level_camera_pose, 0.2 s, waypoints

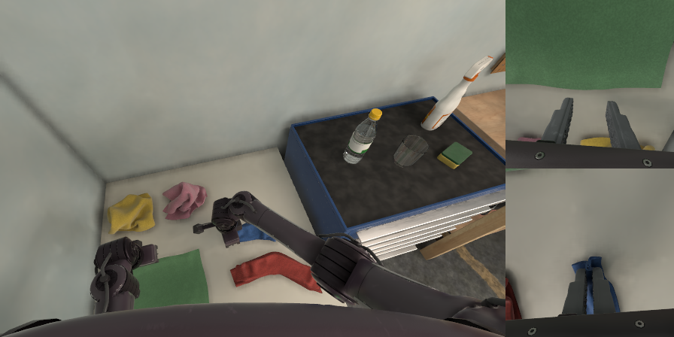R -80 825 287, 0 100 1, -35 -1 94, 7. L -327 758 192, -9 98 19, -97 -3 -26, 38. Base. Head 0 54. Camera 1641, 0 81 58, 100 0 0
R480706322500600501465499594007 L418689298491598519403497474038 B500500500 E500500

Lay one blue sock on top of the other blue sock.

R480707321500600500465500594007 L418690298
